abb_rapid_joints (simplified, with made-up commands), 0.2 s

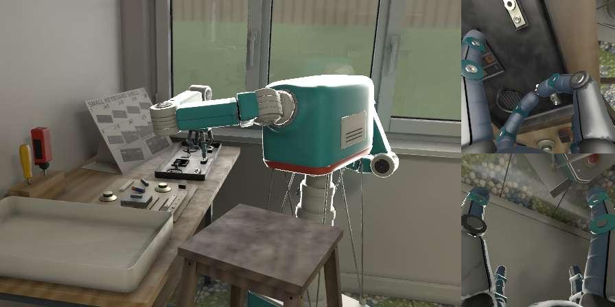R joints -31 6 -16 132 0 -98 0, 152 -253 553, -2 2 -100, 99 13 -2, 126, tips 0 -73 123, 72 0 123, 0 72 123, -72 0 123. L joints 68 56 -55 118 -96 98 -51, 409 204 814, -1 0 -100, -57 -82 1, 4, tips 0 8 111, 76 0 122, 0 -9 111, -76 0 122. Torso joints 313. Base. Camera -731 1392 1291, 61 -74 -29, -76 -64 3
T_ROB_R: MoveAbsJ [-31.2,6.0,-16.1,132.4,0.2,-97.6,0.4], v10, fine, tool0;
T_ROB_R: g_MoveTo 126.1;
T_ROB_R: Set_thumb [0.0,-72.6,123.2];
T_ROB_R: Set_index [72.4,0.0,123.3];
T_ROB_R: Set_middle [0.0,72.4,123.3];
T_ROB_R: Set_ring [-72.4,0.0,123.3];
T_ROB_L: MoveAbsJ [67.9,55.7,-55.1,118.1,-95.9,97.9,-50.8], v10, fine, tool0;
T_ROB_L: g_MoveTo 3.6;
T_ROB_L: Set_thumb [0.0,8.1,111.0];
T_ROB_L: Set_index [75.8,0.0,121.8];
T_ROB_L: Set_middle [0.0,-8.9,110.6];
T_ROB_L: Set_ring [-75.9,0.0,121.6];
Set_torso [312.7];
Set_base [0.0,0.0,0.0];

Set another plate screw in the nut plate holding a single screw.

T_ROB_L: MoveAbsJ [71.8,47.1,-57.7,109.1,-98.0,97.9,-55.4], v300, fine, tool0;
T_ROB_L: g_MoveTo 0.0;
T_ROB_L: Set_thumb [0.0,1.3,105.9];
T_ROB_L: Set_index [75.5,0.0,121.9];
T_ROB_L: Set_middle [0.0,1.2,103.4];
T_ROB_L: Set_ring [-76.0,0.0,121.6];
Set_base [0.1,0.0,0.0];
